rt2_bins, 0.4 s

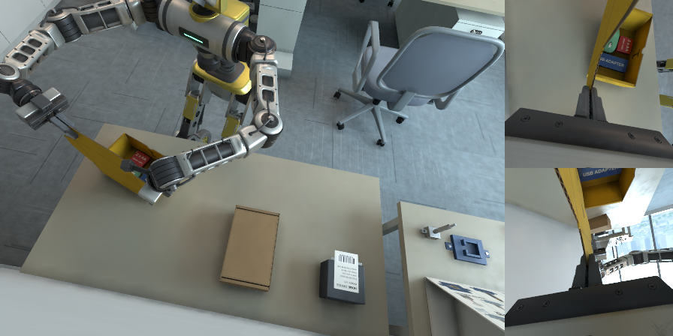R 570 -80 280, 3 90 -43, -100 1 -6, 2. L 573 165 189, 4 -43 -90, -100 -5 -2, 2. Base. Camera 727 512 916, -45 -16 -88, -49 87 9

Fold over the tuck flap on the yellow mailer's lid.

0 123 128 128 128 106 128 255 130 128 128 128 127 119 255 128 128 128
